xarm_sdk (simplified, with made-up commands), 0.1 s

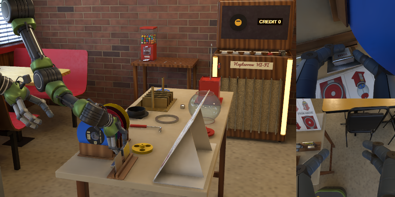R 522 -298 312, 74 4 -67, 5 -100 0, 66, tips 0 -42 145, 12 41 147, -12 41 147. L 642 65 64, 25 27 -93, 16 94 31, 26, tips 0 22 143, 12 -10 142, -12 -33 147. Base. Camera 1174 -1216 690, -29 91 -28, 95 30 -2
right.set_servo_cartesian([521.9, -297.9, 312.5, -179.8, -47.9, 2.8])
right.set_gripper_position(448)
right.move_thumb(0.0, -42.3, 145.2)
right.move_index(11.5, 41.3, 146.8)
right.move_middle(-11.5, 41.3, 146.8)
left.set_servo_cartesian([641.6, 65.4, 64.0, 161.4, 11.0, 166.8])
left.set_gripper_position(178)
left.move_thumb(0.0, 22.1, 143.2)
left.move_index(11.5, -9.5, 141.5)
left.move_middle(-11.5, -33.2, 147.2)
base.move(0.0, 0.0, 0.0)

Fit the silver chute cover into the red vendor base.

right.set_servo_cartesian([521.6, -297.7, 312.6, -179.9, -48.0, 2.9])
right.set_gripper_position(451)
right.move_thumb(0.0, -42.5, 144.8)
right.move_index(11.5, 41.7, 146.8)
right.move_middle(-11.5, 41.4, 146.8)
left.set_servo_cartesian([639.7, 63.8, 95.4, 161.3, 11.1, 166.9])
left.set_gripper_position(74)
left.move_thumb(0.0, 6.0, 137.4)
left.move_index(11.5, -8.2, 141.5)
left.move_middle(-11.5, -4.6, 139.0)
base.move(0.0, 0.2, 0.0)
